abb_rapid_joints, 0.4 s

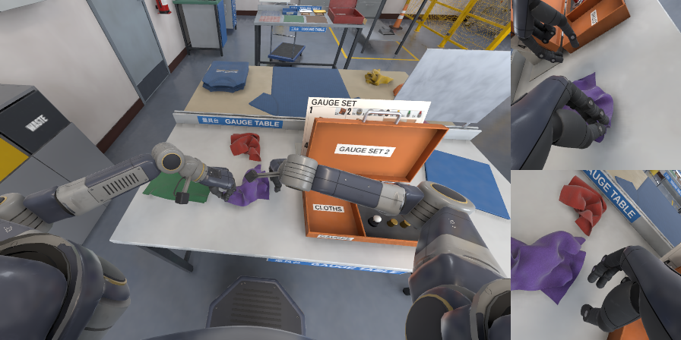R joints 29 66 -90 111 33 -85 69, 453 -32 93, 0 0 -100, 99 17 -1, 32, tips 15 23 124, 24 70 126, 6 70 125, -10 41 66, -21 39 60. L joints 64 72 -99 108 91 -55 -36, 402 137 67, 0 0 -100, -27 96 0, 0, tips 14 -41 124, 24 -48 125, 5 -50 124, -10 -43 56, -22 -42 51. Torso joints 552. Base. Head 5 52. Camera 108 7 606, 61 5 -79, 9 -100 0
T_ROB_R: MoveAbsJ [29.1,66.3,-90.2,110.8,33.1,-85.1,69.4], vmax, fine, tool0;
T_ROB_R: g_MoveTo 31.9;
T_ROB_R: Set_thumb [15.0,23.3,124.2];
T_ROB_R: Set_index [23.6,70.2,125.7];
T_ROB_R: Set_middle [6.1,70.2,125.4];
T_ROB_R: Set_ring [-9.7,40.6,66.2];
T_ROB_R: Set_little [-20.9,38.8,59.7];
T_ROB_L: MoveAbsJ [64.4,72.3,-99.3,108.0,90.6,-55.2,-35.5], vmax, fine, tool0;
T_ROB_L: g_MoveTo 0.0;
T_ROB_L: Set_thumb [13.9,-40.9,124.2];
T_ROB_L: Set_index [24.0,-48.4,125.1];
T_ROB_L: Set_middle [5.4,-50.4,124.5];
T_ROB_L: Set_ring [-10.0,-43.2,56.1];
T_ROB_L: Set_little [-21.9,-41.8,51.1];
Set_torso [552.3];
Set_base [0.0,0.0,0.0];
Set_head [5.0,52.0];

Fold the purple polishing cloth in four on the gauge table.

T_ROB_R: MoveAbsJ [29.1,66.2,-90.4,110.7,32.9,-84.9,69.4], vmax, fine, tool0;
T_ROB_R: g_MoveTo 32.3;
T_ROB_R: Set_thumb [14.8,23.2,124.3];
T_ROB_R: Set_index [23.7,70.2,125.8];
T_ROB_R: Set_ring [-9.8,40.6,65.4];
T_ROB_R: Set_little [-20.7,38.7,59.7];
T_ROB_L: MoveAbsJ [61.6,75.5,-93.6,102.9,102.2,-63.7,-49.7], vmax, fine, tool0;
T_ROB_L: Set_thumb [20.2,-77.1,104.2];
T_ROB_L: Set_index [17.8,-30.9,116.3];
T_ROB_L: Set_middle [4.8,-35.2,115.4];
T_ROB_L: Set_ring [-10.1,-43.4,56.0];
T_ROB_L: Set_little [-21.5,-41.8,51.0];
Set_torso [553.4];
Set_base [-0.1,0.2,0.0];
